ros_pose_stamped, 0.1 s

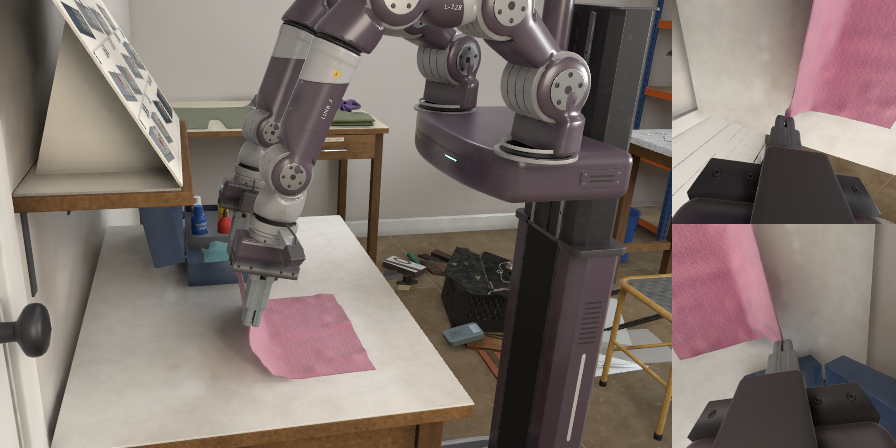R 523 -13 115, 26 11 -96, 97 -2 26, 2. L 521 244 113, 23 3 -97, -97 0 -23, 2. Base. Camera 612 1099 574, -23 -91 -35, -97 23 3
right_pose: {position: {x: 0.5226, y: -0.0133, z: 0.1145}, orientation: {x: 0.701, y: 0.699, z: 0.131, w: 0.055}}
right_gripper: {position: 0.0018}
left_pose: {position: {x: 0.5207, y: 0.2436, z: 0.1127}, orientation: {x: -0.705, y: 0.700, z: -0.071, w: 0.090}}
left_gripper: {position: 0.0017}
base: {forward: 0.0000, left: 0.0000, turn_left: 0.000}

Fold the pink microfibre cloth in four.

right_pose: {position: {x: 0.5341, y: -0.0145, z: 0.1018}, orientation: {x: 0.699, y: 0.698, z: 0.138, w: 0.064}}
right_gripper: {position: 0.0000}
left_pose: {position: {x: 0.5329, y: 0.2449, z: 0.1000}, orientation: {x: -0.705, y: 0.699, z: -0.076, w: 0.094}}
left_gripper: {position: 0.0006}
base: {forward: -0.0002, left: -0.0001, turn_left: 0.000}
